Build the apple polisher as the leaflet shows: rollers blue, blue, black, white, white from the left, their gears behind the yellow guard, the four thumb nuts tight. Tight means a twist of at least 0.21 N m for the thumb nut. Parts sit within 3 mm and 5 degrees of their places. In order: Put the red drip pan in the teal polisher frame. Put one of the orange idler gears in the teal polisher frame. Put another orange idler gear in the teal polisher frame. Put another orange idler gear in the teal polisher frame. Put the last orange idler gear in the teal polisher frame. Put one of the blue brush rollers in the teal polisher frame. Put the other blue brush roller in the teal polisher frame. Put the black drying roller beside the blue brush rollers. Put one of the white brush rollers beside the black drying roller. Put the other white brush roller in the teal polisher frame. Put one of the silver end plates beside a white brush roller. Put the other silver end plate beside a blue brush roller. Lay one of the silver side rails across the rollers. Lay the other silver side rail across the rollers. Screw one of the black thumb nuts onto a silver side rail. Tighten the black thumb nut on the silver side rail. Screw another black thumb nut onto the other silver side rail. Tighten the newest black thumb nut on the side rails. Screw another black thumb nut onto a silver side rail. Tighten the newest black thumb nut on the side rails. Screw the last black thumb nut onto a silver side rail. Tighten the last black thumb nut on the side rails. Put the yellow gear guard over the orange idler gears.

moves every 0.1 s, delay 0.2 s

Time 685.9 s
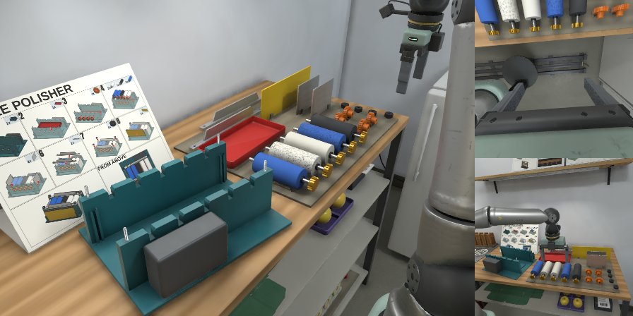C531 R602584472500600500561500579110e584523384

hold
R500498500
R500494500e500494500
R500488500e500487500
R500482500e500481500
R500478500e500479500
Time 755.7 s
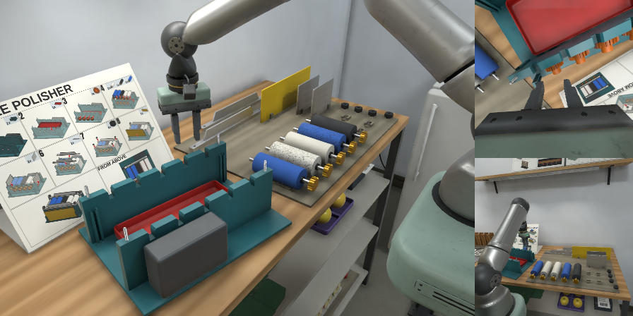C531 R473611458500600500404500471038e556514447

R513492501499519499500
R514493502499519499500
R514495502500519500500
R515495502500518500500e511489497
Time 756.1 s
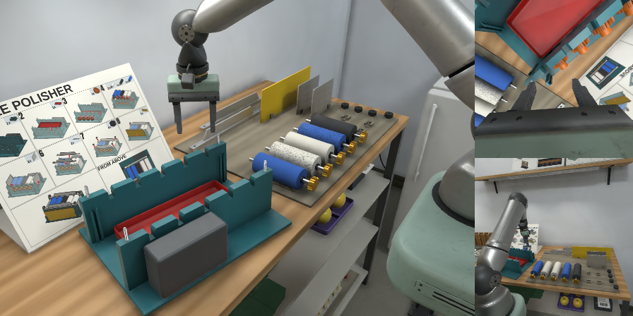C531 R479606459500600499400500499066e560508445

R514497502500518500500e510491497
R514498501500519500500e508490495
R514498500500519499500
R514499501500518499500
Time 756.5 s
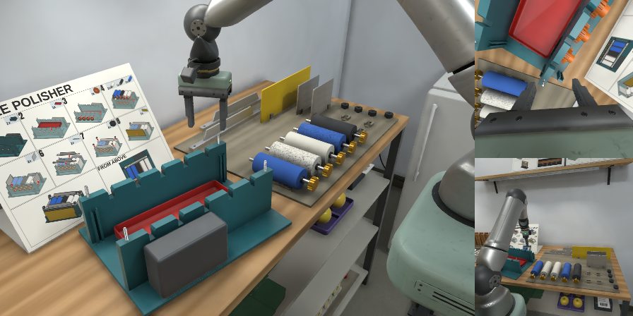C531 R486605460500600499404500527066e565503443

R514500501500518500500
R515500501500518500500
R514500501500519500500
R513501501500519500500
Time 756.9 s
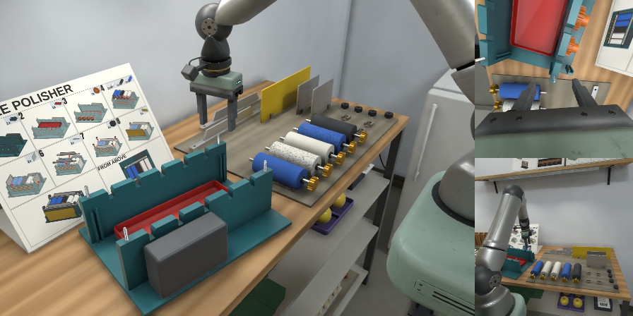C531 R492604460500600499415500553066e568499440

R513501500500519500500
R514501501500518499500
R514501501500518500500
R514502501500519500500
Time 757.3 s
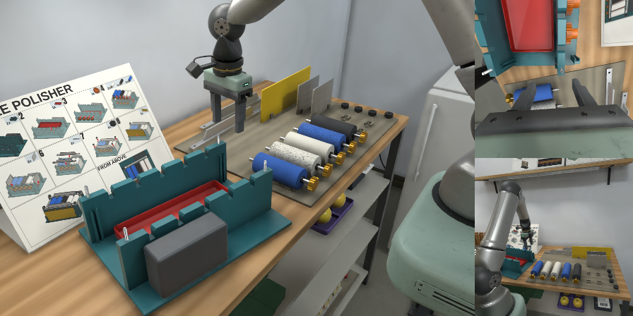C531 R498605461500600500434500576066e570496437

R514502500500519500500
R513502501500518500500
R515502501500518499500
R515502501500519499500
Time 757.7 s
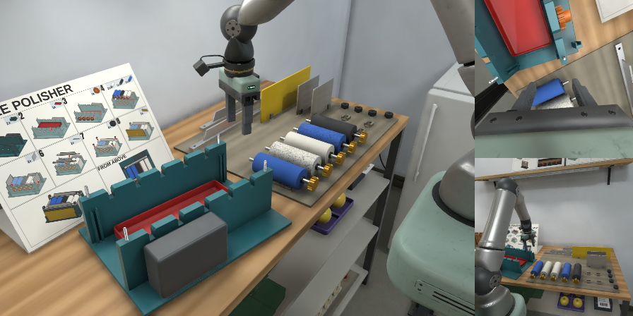C531 R504605461500600500458500591066e573493434

R514503500500519500500
R515503501500518500500
R515503501500518500500
R515504500500519500500
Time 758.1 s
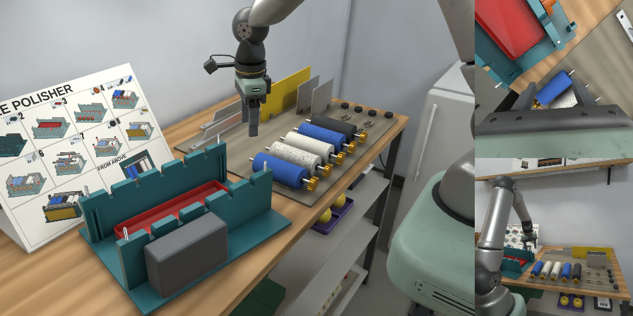C531 R510607461500600500486500599066e575491432

R515505501500519500500
R516505501500518500500
R517506501500518500500
R518508501500519500500
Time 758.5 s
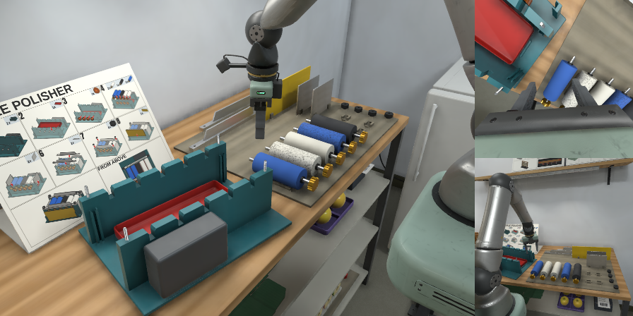C531 R517608462500600500515500599066e577489429

R518510501500519500500
R517512501500518499500
R516517501500517499500
R513522501500516500500
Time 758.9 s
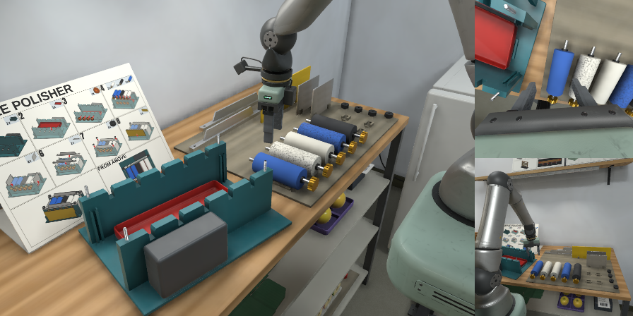C531 R525612462500600500542500591066e577488428

R508523500500512500500
R504521500500507500500
R501513500
hold
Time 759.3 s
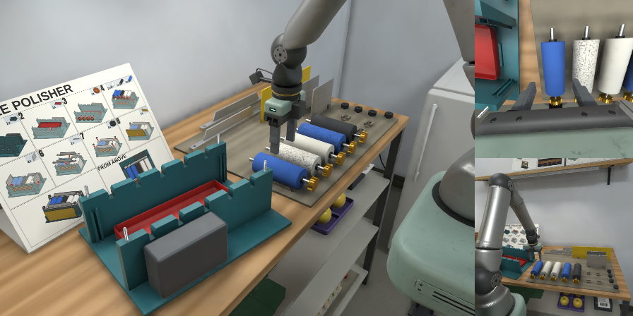C531 R530622462500600500560500580066e573491431

hold
hold
R500510500
R499520500
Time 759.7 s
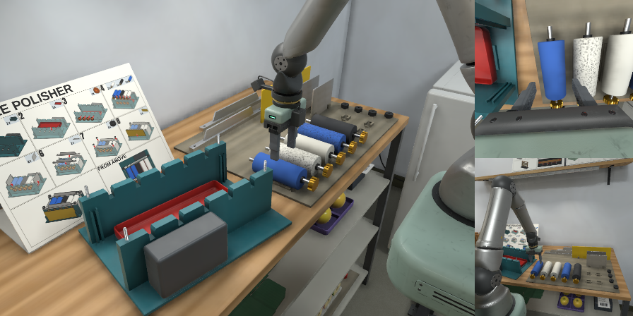C531 R530624462500600500561500579066e573491432

R499525500
R500524500
R500522500
R500519500
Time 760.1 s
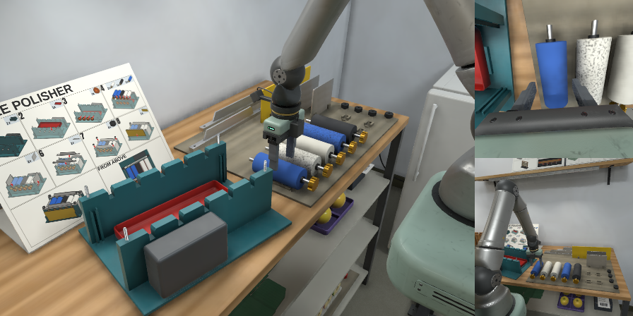C531 R530633462500600500561500579066e567497436

R500511500
hold
R500500500
R500500500500500500460
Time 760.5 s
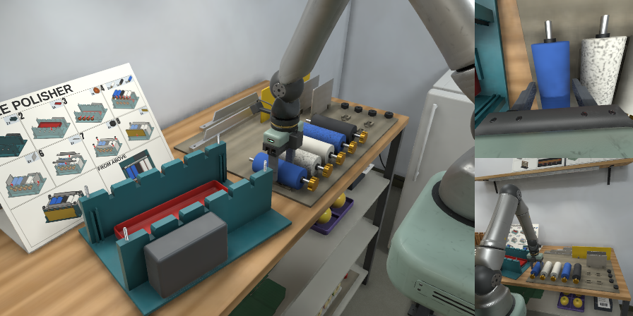C531 R530639462500600500561500579066e564500438

R500500500500500500460
R500500500500500500460
R500500500500500500490
R500500500500500500490
R500500500500500500490
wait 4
R500490500500498500500
R500480500500495500500
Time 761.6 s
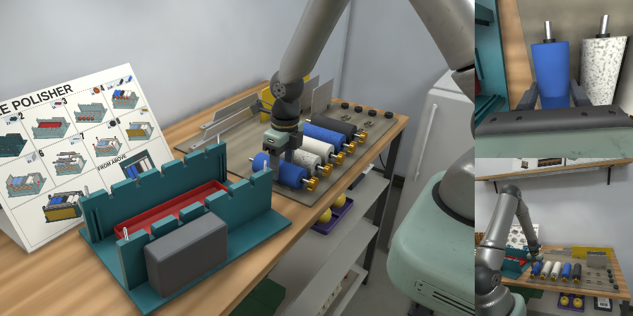C531 R530639462500600500561500579056e564500438

R499476499500489500500
R496478498500484500500
R494481497500482500500
R494483496500482500500
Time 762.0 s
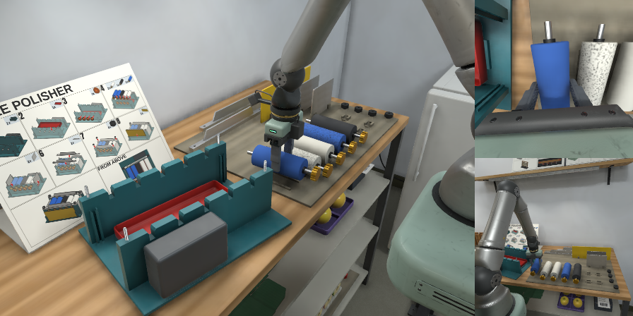C531 R529630462500600500548500588056e570495435

R493486496500481500500
R493487496500481500500
R493489496500482500500
R493490496500482500500
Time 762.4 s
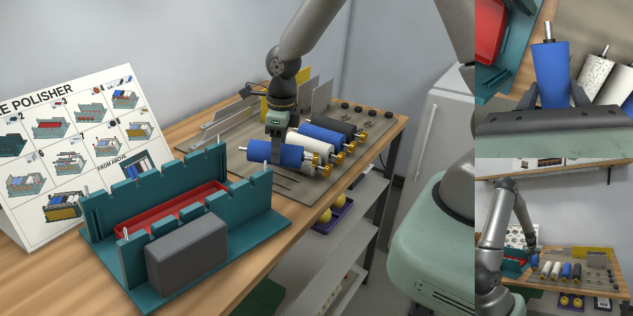C531 R526623460500600500521500598056e574492434

R493490496500481500500
R493490495500481500500
R493491495500482500500
R492492495500482500500
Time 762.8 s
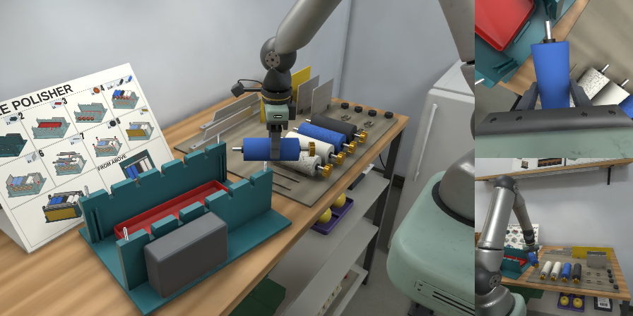C531 R523619458500600500492500600056e575491434

R492493496500481500500
R493493496500481500500
R493493495500482501500
R492493495500482501500
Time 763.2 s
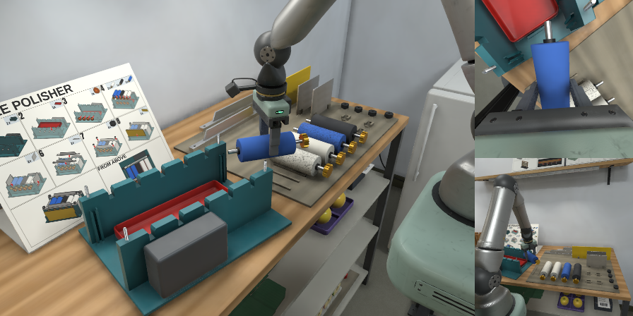C531 R520616456500600500464500593056e577491434

R493493495500481500500
R493494496500481499500
R492494495500482500500
R492494495500482500500
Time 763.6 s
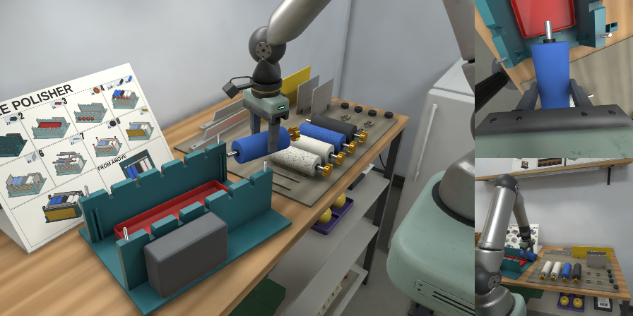C531 R516613454500600500439500579056e577491435

R493494495500481500500
R493494495500481500500
R492494496500482500500
R492494496500482500500
